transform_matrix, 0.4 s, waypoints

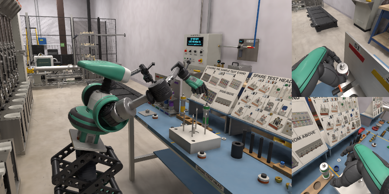R 671 -196 1080, 46 22 -86, 43 -90 0, 51, tips 15 1 125, 15 92 125, 6 43 74, -10 40 66, -21 39 59. L 709 567 1008, 55 -11 -83, -18 -98 1, 20, tips 15 -22 124, 15 -70 125, 7 -45 62, -10 -43 56, -22 -41 51. Base. Camera -195 -1324 1407, 39 89 -25, 92 -40 0
right matrix: 0.779 0.430 0.456 0.671 0.371 -0.903 0.216 -0.196 0.505 0.001 -0.863 1.080; gripper: 0.051; thumb: 0.015 0.001 0.125; index: 0.015 0.092 0.125; middle: 0.006 0.043 0.074; ring: -0.010 0.040 0.066; little: -0.021 0.039 0.059
left matrix: 0.815 -0.176 0.552 0.709 -0.137 -0.984 -0.111 0.567 0.563 0.015 -0.826 1.008; gripper: 0.020; thumb: 0.015 -0.022 0.124; index: 0.015 -0.070 0.125; middle: 0.007 -0.045 0.062; ring: -0.010 -0.043 0.056; little: -0.022 -0.041 0.051
base: 0.000 0.000 0.000

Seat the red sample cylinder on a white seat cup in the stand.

right matrix: 0.779 0.429 0.457 0.671 0.371 -0.903 0.217 -0.197 0.505 0.000 -0.863 1.080; gripper: 0.052; middle: 0.007 0.044 0.073; little: -0.022 0.039 0.058
left matrix: 0.814 -0.176 0.553 0.707 -0.137 -0.984 -0.111 0.567 0.564 0.015 -0.826 0.992; gripper: 0.005; thumb: 0.017 -0.041 0.120; index: 0.017 -0.052 0.120; ring: -0.011 -0.044 0.055; little: -0.021 -0.041 0.052
